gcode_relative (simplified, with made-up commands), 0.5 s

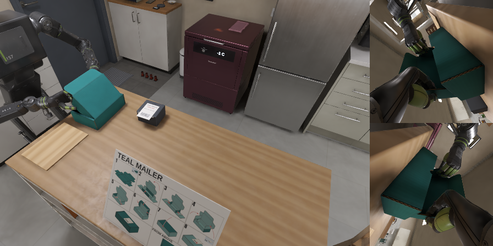R 484 -37 969, 100 0 -5, 1 99 17, 0, tips 15 34 124, 20 47 124, 4 51 126, -12 57 121, -28 49 109. L 480 177 975, 100 0 -5, -1 99 -17, 0, tips 13 -35 124, 21 -48 123, 4 -51 125, -13 -54 121, -29 -53 110. Base. Camera 1353 -509 1702, -32 63 -71, 88 47 3

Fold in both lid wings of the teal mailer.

T1 G91 G1 X-3.9 Y-1.4 Z-9.8 A-3.6 B-2.8 C3.6 S0.0
T1 M100 (index) 0.6 -1.3 -1.2
T2 G91 G1 X-4.4 Y2.2 Z-9.9 A2.8 B-2.9 C-3.9 S0.0
T2 M100 (thumb) 1.0 -0.4 0.1
T2 M100 (middle) 0.1 1.0 1.2
T2 M100 (little) 1.3 -0.6 -0.1
